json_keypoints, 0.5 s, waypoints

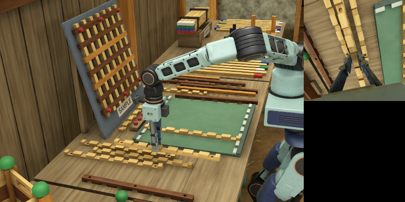R 473 306 81, 0 0 -100, -1 -100 0, 21. Base. Camera -4 1531 873, 33 -84 -42, -94 -34 -6
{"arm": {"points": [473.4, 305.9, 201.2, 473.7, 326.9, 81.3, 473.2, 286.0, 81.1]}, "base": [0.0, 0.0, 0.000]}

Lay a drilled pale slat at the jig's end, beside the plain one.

{"arm": {"points": [446.2, 194.6, 198.0, 445.7, 209.9, 78.0, 445.6, 178.7, 78.1]}, "base": [-0.1, 0.2, 0.000]}
